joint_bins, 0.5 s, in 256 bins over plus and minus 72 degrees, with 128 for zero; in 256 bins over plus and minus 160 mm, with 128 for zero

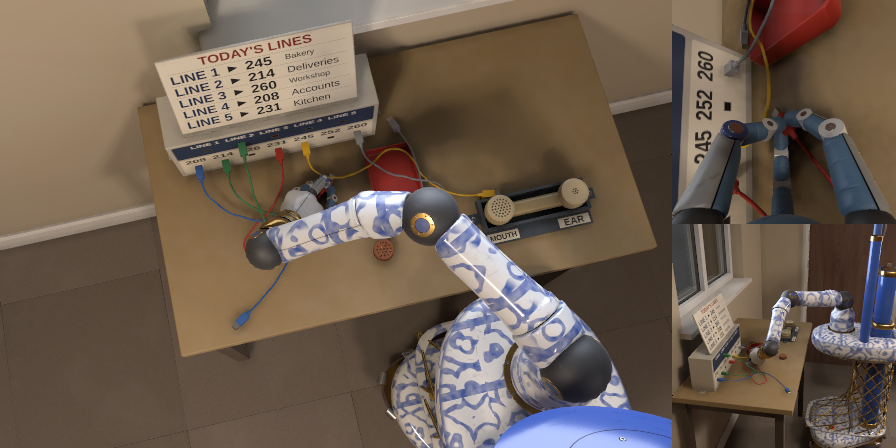R joints -26 78 51 74 81 -98 142, 530 314 17, 56 -56 -61, -42 44 -79, 5, tips 0 -6 143, 12 2 146, -14 3 146. Torso joints 517. Base. Camera 76 387 1510, 24 -5 -97, -23 -97 -1

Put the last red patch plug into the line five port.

130 122 130 140 130 126 133 2 128 128 128 128 128 128 128 128 128 128 128 128 128
